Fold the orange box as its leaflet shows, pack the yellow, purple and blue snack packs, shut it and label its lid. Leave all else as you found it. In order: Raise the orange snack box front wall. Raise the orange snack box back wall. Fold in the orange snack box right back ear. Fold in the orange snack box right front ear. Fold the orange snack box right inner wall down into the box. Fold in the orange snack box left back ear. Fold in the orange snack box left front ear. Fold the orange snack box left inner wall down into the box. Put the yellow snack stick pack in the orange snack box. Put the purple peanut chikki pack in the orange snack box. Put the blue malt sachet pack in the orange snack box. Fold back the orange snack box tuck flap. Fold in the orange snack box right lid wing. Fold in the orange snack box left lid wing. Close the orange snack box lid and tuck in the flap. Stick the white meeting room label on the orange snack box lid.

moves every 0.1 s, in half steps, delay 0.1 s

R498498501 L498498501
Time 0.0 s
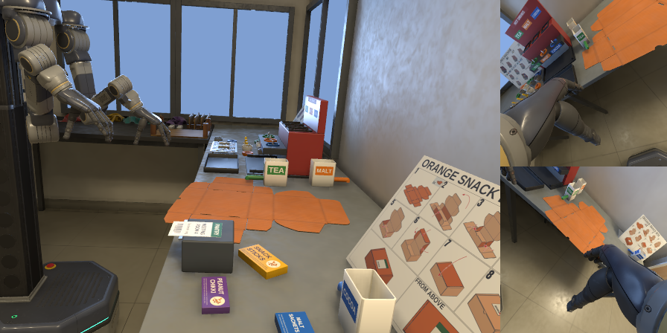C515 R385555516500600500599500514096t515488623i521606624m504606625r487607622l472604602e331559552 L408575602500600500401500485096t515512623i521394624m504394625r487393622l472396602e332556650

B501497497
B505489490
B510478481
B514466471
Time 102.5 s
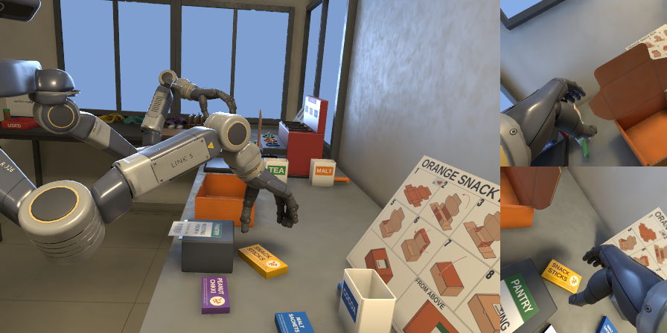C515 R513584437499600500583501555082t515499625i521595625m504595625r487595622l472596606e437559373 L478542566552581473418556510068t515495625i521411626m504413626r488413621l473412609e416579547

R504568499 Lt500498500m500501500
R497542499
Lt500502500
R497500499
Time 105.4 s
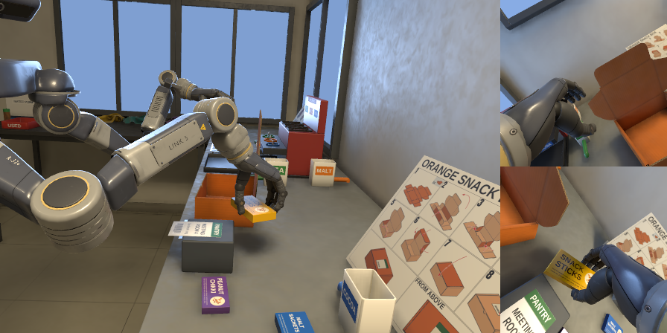C515 R504575449500600500590500544053t516511624i521578625m504579625r487579622l473575609e440555378 L478542566552581473418556510062t515492625i521414626m504414626r488414621l473412609e416579547

R428502584500524500500e518488551
R438504589500522500500e520488569
R451504595501522502500e518488584
R465504601501522502500e515486600
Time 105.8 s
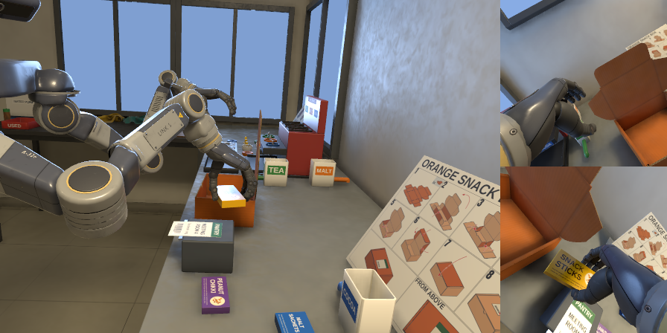C515 R491576465501600500596500530053t516511624i521578625m504579625r487579622l473575609e443553387 L478542566552581473418556510062t515492625i521414626m504414626r488414621l473412609e416579547

R477506606500520500500e509480606
R488504609500518500500e499478616
R497504610502518499500e489476623
R501508609502518499500e477476619
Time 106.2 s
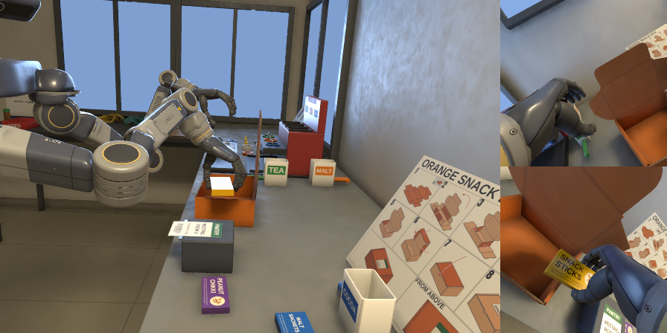C515 R486577489500600499599501514053t516511624i521578625m504579625r487579622l473575609e445549411 L478542567552581473418556510062t515492625i521414626m504414626r488414621l473412609e416579547

R503514602501516497500
R504524585501512497500
R504540564500510500500
R503558541500506500500
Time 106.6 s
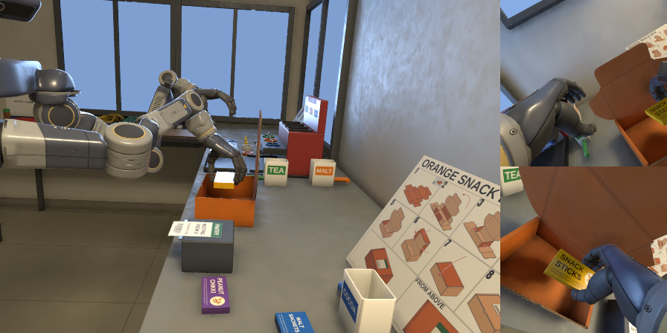C515 R486581511500600500600500502053t516511624i521578625m504579625r487579622l473575609e438545436 L478542567552581473418556510062t515492625i521414626m504414626r488414621l473412609e416579547

R501574523
R500580506502502499500
R499572498
R499552496
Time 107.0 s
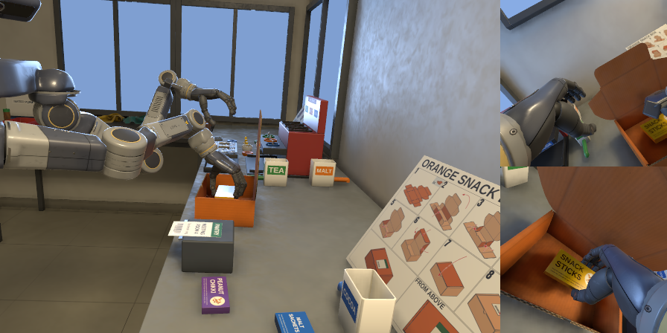C515 R487596518499600500600501499053t516511624i521578625m504579625r487579622l473575609e433550444 L478542567552581473418556510062t515492625i521414626m504414626r488414621l473412609e417579547

R499530498
R497514499
hold
hold
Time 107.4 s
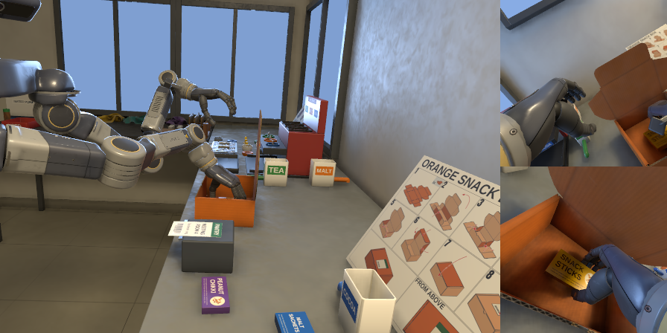C515 R487604518500600500600500499053t516511624i521578625m504579625r487579622l473575609e432554444 L478542567552581473418556510062t515492625i521414626m504414626r488414621l473412609e416579547

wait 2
Rt499509500i500494500m500497500r501499500
Rt500503500i500498500m500499500
Rt500499500i500501500m500501500r500501500l500501500
Rt500498500i500502500m500502500r499502500l500503500
Rt500497500i500503500m500504500r499504500l500504500
Rt500496500i500504500m500505500r500505500l500505500
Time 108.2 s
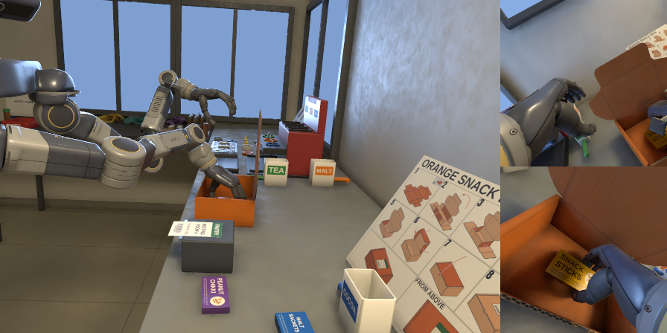C515 R487604518500600500600500499058t515508624i521581625m504581625r487581622l473578609e432554444 L478542567552581473418556510062t515492625i521414626m504414626r488414621l473412609e416579547

Rt500492500i500510500m500510500r500511500l500515499
Rt500495500i500509500
Rl500509498
Rm500502500r501502500
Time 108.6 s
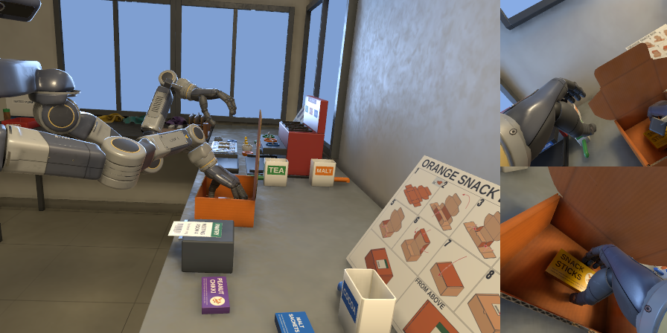C515 R487605518500600500600500499073t515502624i521590625m504590625r487591622l473592608e432554444 L478542567552581473418556510062t515492625i521414626m504414626r488414621l473412609e416579547

R499494496
R499478496
R499454498e504472501
R497428497t500501500
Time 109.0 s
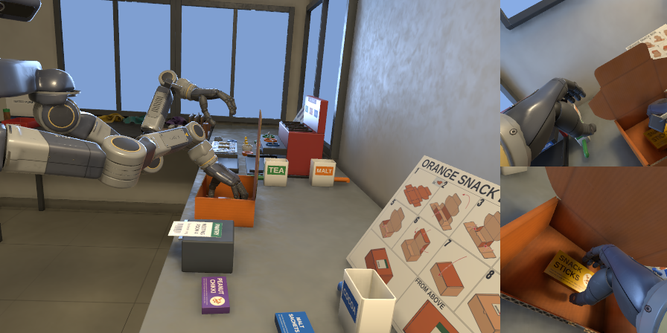C515 R487602518499600500600501499074t515502624i521591625m504591625r488592622l473591609e432554443 L478542567552581473418556510062t515492625i521414626m504414626r488414621l473412609e416579547

R496410489
R495414470499498498500
R497428451
R495450426500498500500
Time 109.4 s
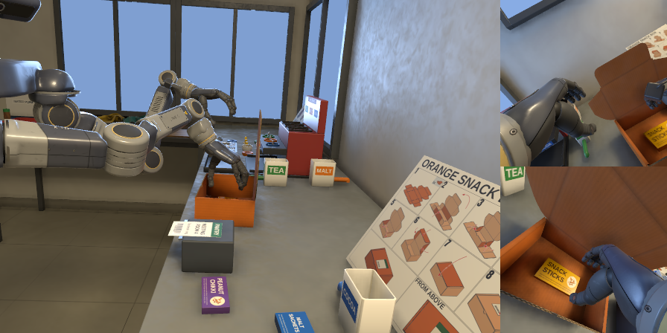C515 R487582512501600500600499500074t515502624i521591625m504591625r488592622l473591609e437546437 L478542567552581473418556510062t515492625i521414626m504414626r488414621l473412609e417579547

R493468406501496502500e539504404
R492482389501496502500e534512390
R491490379498496501500e524518385
R492494375498496501500e513524383
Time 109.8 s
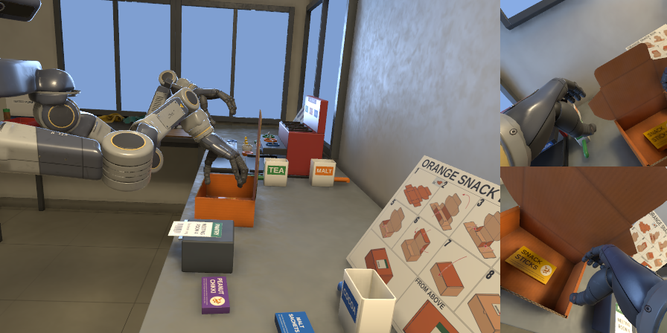C515 R486577493501600500600499502074t515502624i521591625m504591625r488592622l473591609e443547420 L478542566552581473418556510062t515492625i521414626m504414626r488414621l473412609e416579547

R495494373501494502500e503524384
R498494375501494502500e493522385
R500498374e482524390
R502498375498496501500e473524395
